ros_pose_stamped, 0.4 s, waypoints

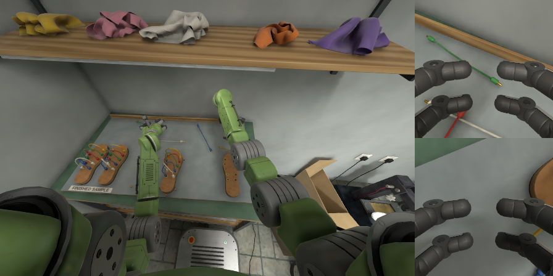R 631 -113 93, -12 -33 -94, -94 34 1, 21, tips 19 -18 131, 18 19 131, -18 19 131, -18 -19 131. L 634 340 159, 84 31 -44, 39 -91 10, 21, tips 19 18 131, 18 -19 130, -18 -18 130, -18 19 130. Base. Camera 109 5 727, 62 4 -78, 6 -100 0
right_pose: {position: {x: 0.6315, y: -0.1128, z: 0.0928}, orientation: {x: 0.566, y: -0.805, z: 0.100, w: 0.147}}
right_gripper: {position: 0.0213}
right_thumb: {thumb_x: 0.0187, thumb_y: -0.0183, thumb_z: 0.1308}
right_index: {index_x: 0.0184, index_y: 0.0190, index_z: 0.1307}
right_middle: {middle_x: -0.0184, middle_y: 0.0185, middle_z: 0.1307}
right_ring: {ring_x: -0.0184, ring_y: -0.0187, ring_z: 0.1310}
left_pose: {position: {x: 0.6336, y: 0.3396, z: 0.1594}, orientation: {x: -0.825, y: -0.196, z: -0.526, w: 0.064}}
left_gripper: {position: 0.0212}
left_thumb: {thumb_x: 0.0187, thumb_y: 0.0185, thumb_z: 0.1306}
left_index: {index_x: 0.0184, index_y: -0.0187, index_z: 0.1302}
left_middle: {middle_x: -0.0184, middle_y: -0.0184, middle_z: 0.1305}
left_ring: {ring_x: -0.0184, ring_y: 0.0187, ring_z: 0.1303}
base: {forward: 0.0000, left: 0.0000, turn_left: 0.000}

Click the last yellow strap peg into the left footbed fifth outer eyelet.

right_pose: {position: {x: 0.6324, y: -0.1126, z: 0.0924}, orientation: {x: 0.567, y: -0.805, z: 0.096, w: 0.146}}
right_gripper: {position: 0.0214}
right_thumb: {thumb_x: 0.0187, thumb_y: -0.0181, thumb_z: 0.1308}
right_index: {index_x: 0.0184, index_y: 0.0193, index_z: 0.1306}
right_middle: {middle_x: -0.0184, middle_y: 0.0188, middle_z: 0.1309}
right_ring: {ring_x: -0.0184, ring_y: -0.0191, ring_z: 0.1312}
left_pose: {position: {x: 0.6782, y: 0.4126, z: 0.1206}, orientation: {x: -0.866, y: -0.192, z: -0.451, w: 0.098}}
left_gripper: {position: 0.0215}
left_index: {index_x: 0.0184, index_y: -0.0188, index_z: 0.1301}
left_middle: {middle_x: -0.0184, middle_y: -0.0187, middle_z: 0.1303}
left_ring: {ring_x: -0.0184, ring_y: 0.0190, ring_z: 0.1301}
base: {forward: 0.0000, left: 0.0001, turn_left: 0.000}
